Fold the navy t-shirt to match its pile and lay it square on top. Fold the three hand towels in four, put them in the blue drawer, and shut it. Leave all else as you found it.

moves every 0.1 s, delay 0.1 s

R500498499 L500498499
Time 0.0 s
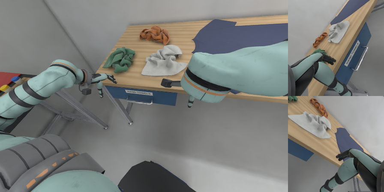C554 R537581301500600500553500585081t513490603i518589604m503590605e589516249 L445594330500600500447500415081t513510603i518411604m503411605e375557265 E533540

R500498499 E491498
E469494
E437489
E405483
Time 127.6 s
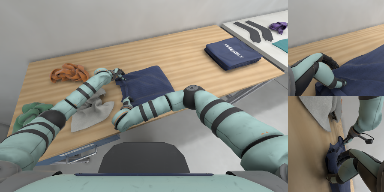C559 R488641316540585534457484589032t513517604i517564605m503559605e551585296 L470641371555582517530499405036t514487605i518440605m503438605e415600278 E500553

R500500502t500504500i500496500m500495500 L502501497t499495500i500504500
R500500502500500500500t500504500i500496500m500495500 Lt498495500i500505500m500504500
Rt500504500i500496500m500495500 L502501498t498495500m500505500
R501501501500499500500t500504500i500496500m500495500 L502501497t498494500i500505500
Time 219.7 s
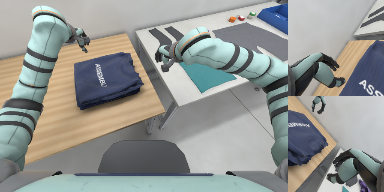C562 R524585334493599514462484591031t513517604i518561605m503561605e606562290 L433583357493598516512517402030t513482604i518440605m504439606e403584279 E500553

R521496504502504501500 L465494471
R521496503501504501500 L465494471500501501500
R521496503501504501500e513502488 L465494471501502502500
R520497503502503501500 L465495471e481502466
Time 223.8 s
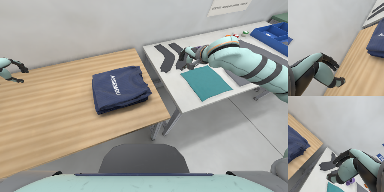C558 R551585348490597524481474595031t513517604i518561605m503561605e623563278 L380580323490597524502524403030t513482604i518440605m504439606e370564220 E500553

B491540508
B490544509
B489548510
B488551511
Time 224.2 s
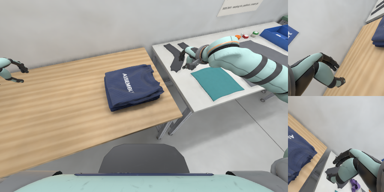C558 R551585348490597524481474595031t513517604i518561605m503561605e622563278 L380580323490597524502524403030t513482604i518440605m504439606e370564220 E500553

B487554512
B487557513
B487560513
B486562513
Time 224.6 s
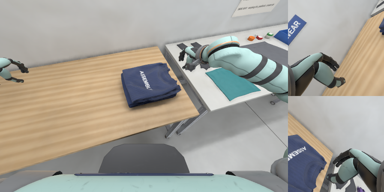C558 R551585348490597524481474595031t513517604i518561605m503561605e623563278 L380580323490597524502524403030t513482604i518440605m504439606e370564220 E500553

B485564514
B484566514
B484568514
B484569515
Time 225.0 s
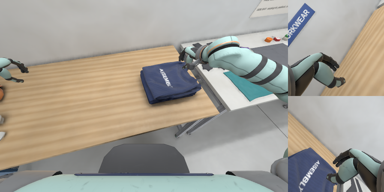C558 R551585348490597524481474595031t513517604i518561605m503561605e623563278 L380580323490597524502524403030t513482604i518440605m504439606e371564220 E500553

B484570516
B484571515
B483572515
B483572516
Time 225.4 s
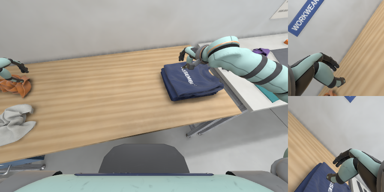C558 R551585348490597524481474595031t513517604i518561605m503561605e623563278 L380580323490597524502524403030t513482604i518440605m504439606e371564220 E500553

B483572516
B483572515
B484571515
B484569515
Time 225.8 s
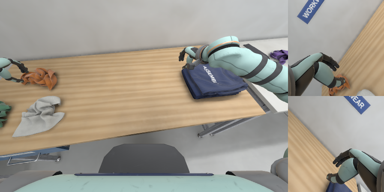C558 R551585348490597524481474595031t513517604i518561605m503561605e623563278 L380580323490597524502524403030t513482604i518440605m504439606e371564220 E500553

B484569515
B485568515
B485566514
B485563513
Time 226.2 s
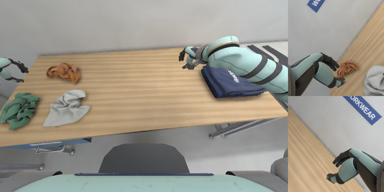C558 R551585348490597524481474595031t513517604i518561605m503561605e623563278 L380580323490597524502524403030t513482604i518440605m504439606e371564220 E500553

B486561513
B486559513
B487556512
B488553511
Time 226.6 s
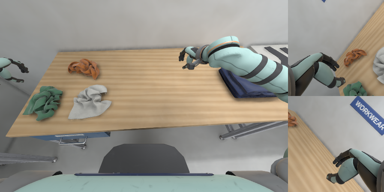C558 R551585348490597524481474595031t513517604i518561605m503561605e624563278 L380580323490597524502524403030t513482604i518440605m504439606e371564221 E500553

B489550511
B489547510
B490543509
B491539509
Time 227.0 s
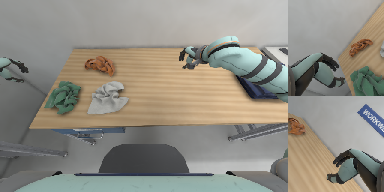C558 R551585348490597524481474595031t513517604i518561605m503561605e624563278 L381580323490597524502524403030t513482604i518440605m504439606e371564221 E500553

B492535508
B493531507
B494527506
B495523505
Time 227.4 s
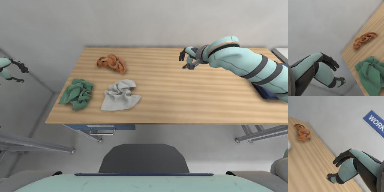C558 R551585348490597524481474595031t513517604i518561605m503561605e624563278 L381580323490597524502524403030t513482604i518440605m504439606e371564221 E500553

B496519504
B497514503
B498509502
B499505501
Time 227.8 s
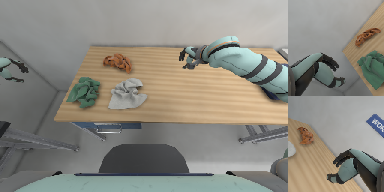C558 R551585348490597524481474595031t513517604i518561605m503561605e624563278 L381580323490597524502524403030t513482604i518440605m504439606e372564221 E500553

hold
hold
hold
hold
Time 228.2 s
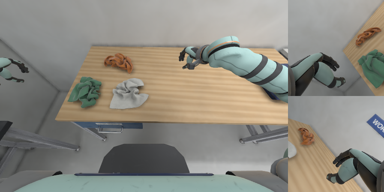C558 R551585348490597524481474595031t513517604i518561605m503561605e623563278 L380580323490597524502524403030t513482604i518440605m504439606e371564221 E500553

hold
R498502498500498499500t500496500i500505500m500505500 L508502499500501500500t500504500i500496500m500496500
R496506498499495499500 L517507500499502500500
R494510498499492498500t500496500 L526512501499503499500
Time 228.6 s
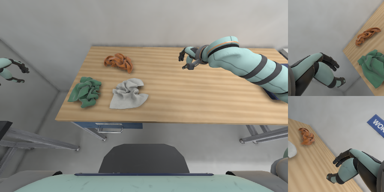C558 R551586348491597524479475595032t513517604i518562605m503562605e623563278 L382581323490597524502524403032t513483604i518439605m504439606e371564221 E500553

R491514497498490497500 L533516501498504499500
R489516496498490497500 L535517501498505499500
R488516496498490497500 L535518501498505499500
R487516496498489497500 L534519501498505499500
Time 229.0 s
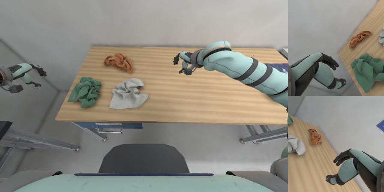C558 R546592347492598520466478591040t512513604i518566605m503566605e621566279 L394588324492597522496521402038t513486604i518436605m504435606e370564224 E500553

R487516496498488496500 L534519501498505499500e501509515
R486517496498489496500 L534519501498505498500e503514517
R485517496498489497500 L533520501498505498500
R485518497498488497500 L532521500498505499500
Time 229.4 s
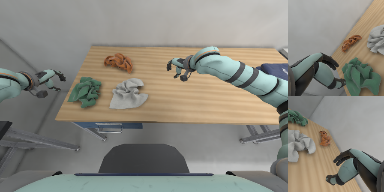C558 R540600346494599516450484585040t512513604i518566605m503566605e618569281 L410598325495598519490518402038t513486604i518436605m504435606e371567231 E500553

R484518497498488496500 L533522500498505498500
R483519496498488496500 L532522501498506498500
R482519496498487497500 L531523500498506499500
R482520496498487497500 L530523500498504499500
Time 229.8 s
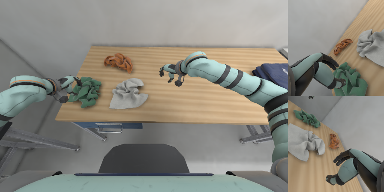C558 R533609345498599512434490574040t512513604i518566605m503566605e613573285 L424608325498599516482515403038t513486604i518436605m504435606e374576238 E500553

R482519496498487497500 L529523500498503499500
R482518496498486498500 L527523500497502499500
R482518497498486499500 L525522499497501499500
R482519497498487500500 L524521499497501500500
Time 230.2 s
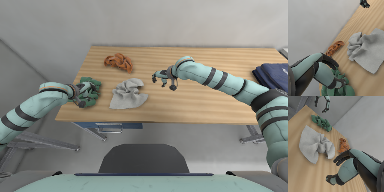C558 R525618343500600508420495559040t512513604i518566605m503566605e607576289 L436619326500599512478512403038t513486604i518436605m504435606e380587244 E500553

R481519496497487500500 L523522500497500500500
R480519497498486500500 L522522500
R480519497498486500500 L521522500498500500500
R479519497498486499500 L520523499497500500500
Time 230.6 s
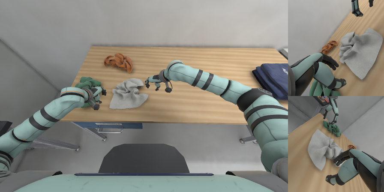C558 R516628342499600504409498541040t512513604i518566605m503566605e599580292 L446630326500600508478508403038t513486604i518436605m504435606e388597248 E500553

R479518497498487499500 L519522499497500500500
R483514497499490500500 L515517499498500500500
R489510498499493500500 L510511499498500500500
R495505498499496500500 L505505499
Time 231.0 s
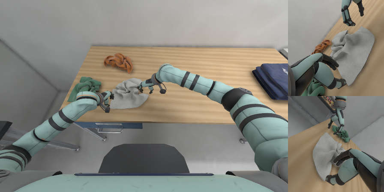C558 R507636341500600501403500523040t512513604i518566605m503566605e589584295 L454640325500600503478503403038t513486604i518436605m504435606e395604250 E500553

hold
hold
hold
R500500499 L500500499
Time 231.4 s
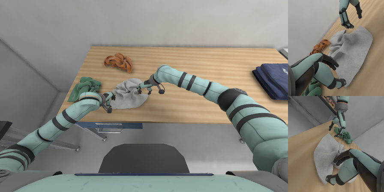C558 R506638341500600500402500519040t512513604i518566605m503566605e587585295 L456641326500600502478502403038t513486604i518436605m504435606e396605251 E500553

R499502500 L500501500
R499504500 L500503500
R499506499 L501504500
R499507499 L501504501
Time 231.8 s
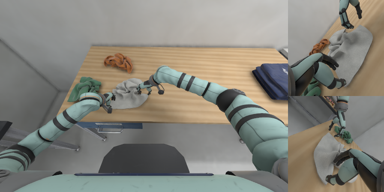C558 R505640341500600500402500519040t512513604i518566605m503566605e586585295 L455643326500600502478502403038t513486604i518436605m504435606e397605251 E500553

R499506500 L500503501
R499506501 L500504500
R499507500 L500504500
R499507500 L501504500
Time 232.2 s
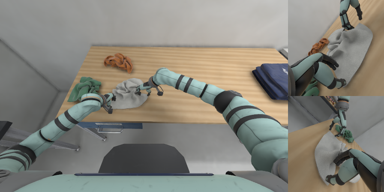C558 R505643342500600500402500519040t512513604i518566605m503566605e584587294 L455646326500600502478502403038t513486604i518436605m504435606e397605250 E500553

R499506500 L501504500
R499506500 L500504501
R499506500 L500504501
R499507500 L500504500
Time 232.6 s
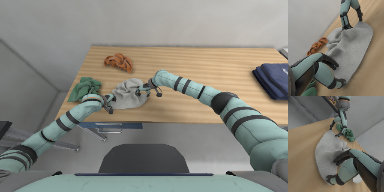C558 R504647342500600500402500519040t512513604i518566605m503566605e582589294 L455648327500600502478502403038t513486604i518436605m504435606e398606250 E500553

R499507500 L500504500
R499505500 L500503500
R500504499 L500502500
Ri500501501
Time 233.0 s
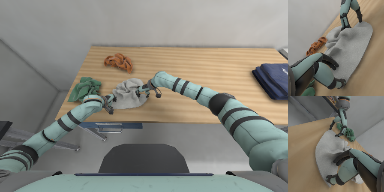C558 R503649343499600500402499520039t512513604i517564605m503566605e580590294 L455650328500600502478502403038t513486604i518436605m504435605e398606251 E500553

R501504500
Ri501502501
hold
Rt500503500i500499501m500497500 Lt500496500i500502500m500503500
Rt500505500i500496500m500495500 Lt500494500i500504500m500505500
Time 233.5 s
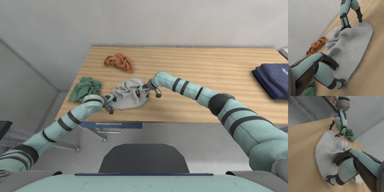C558 R503649343499600500402499520039t512513604i518564605m503566605e580591294 L455650328500600502478502403038t512486604i518436605m504435605e398607251 E500553

Li500505500
Rt500504500i500495500m500495500 Lm500505500
Rt500504500m500495500 Lt500496500i500504500m500505500
R501503499t500504500i500496500m500495500 L500501500t500496500i500504500m500505500
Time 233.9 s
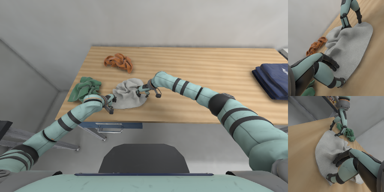C558 R503649343499600500402499520030t513518604i518561605m503560605e580591294 L455650328500600502478502403030t512483604i518440605m504441605e398606251 E500553

Rt500504500i500495500m500495500 Lt500496500i500504500m500505500
Rt500504500m500495500 Lt500495500i500505500m500505500
Rt500505500m500495500 Lt500495500i500505500m500505500
Rt500505500i500495500m500495500 Lt500495500i500505500m500505500
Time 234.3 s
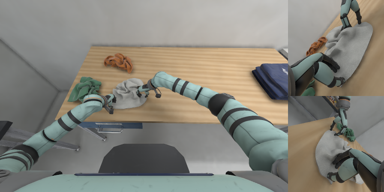C558 R503649343499600500402499520023t513521605i518559605m503554605e580591294 L455650328500600502478502403023t512481605i518445605m504446605e398606251 E500553

Rt500505500i500495500m500495500 Lt500494500i500505500m500505500
Rt500505500i500494500m500495500 Lt500494500i500505500m500505500
Rt500505500i500499500m500495500 Lt500493500i500505500m500505500
Rt500506500m500495500 Lt500493500i500506500m500506500
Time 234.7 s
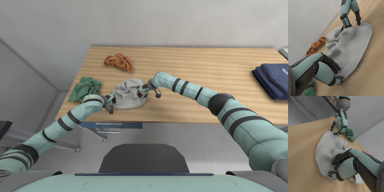C558 R503649343499600500402499520014t513526605i518557606m503549605e580591294 L455650328500600502478502403015t512478605i518450606m504451606e398606251 E500553

Rt500506500m500495500 Lt500492500i500506500m500506500
Rt500506500m500494500 Lt500497499i500507499m500506499
Rt500507499m500494499 Li500507498m500507499
Rt499507499m500493499 Li500507498m500507499
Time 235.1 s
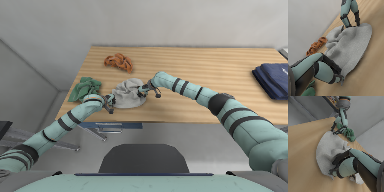C558 R503649343499600500402499520007t513531605i518558606m503543606e580591294 L455650328500600502478502403007t512476606i518456606m503455606e398606251 E500553

Rt500507499m500495499 Lt501495499i500503499m500503499
Rt500506499 Lt502483495i499507497m500504497
Rt500507499 Lt503472490i498514493m501507495
Rt501508497i500494499m501496498 Lt505465484i497519490m501509494
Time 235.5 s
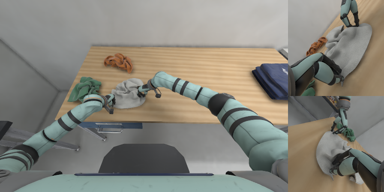C558 R503649343499600500402499520001t513535605i518558606m503540606e580591294 L455650328500600502478502403002t512473605i518459605m503459605e398606251 E500553

Rt502519492i500487496m501492496
Rt504528485i499480493m502488494 Lt505471486i499519490
Rt503526484i499481492m502489493 Lt504480489
Rt503520488i499484494m501494496 Lm500506497
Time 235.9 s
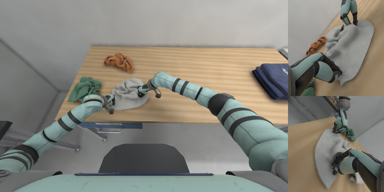C558 R503650343499600500402499520000t513547601i517551604m504532602e580591294 L455650328500600502478502403000t512461601i517463603m504462602e399606251 E500553

Rt504517489
Lt505480489
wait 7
Li498515492
hold
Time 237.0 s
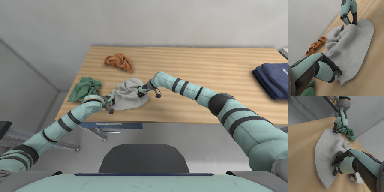C558 R503650343499600500402499520000t512549600i517552604m504531601e580591294 L455650328500600502478502403000t511461601i517463603m504462603e398606250 E500553

hold
Lt505479489i498515491m500508497
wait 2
Lt505477488m500508496
Li498516491
hold
Lt505477487
Lm500509495
R502498498501502500500 L500497500501500500500
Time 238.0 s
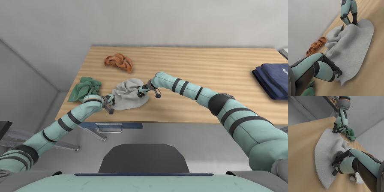C558 R503650343499600500402499520000t512549600i517552604m504531601e580591294 L455650328500600502478502403000t511461602i517464603m504463604e398606251 E500553

R503494497501505500500 L500494500502500500500
R504490496502508500500 L501490501502499500500
R505486496502510500500 L501486501503499500500i497516490
R504485495502511500500 L501485501503499500500
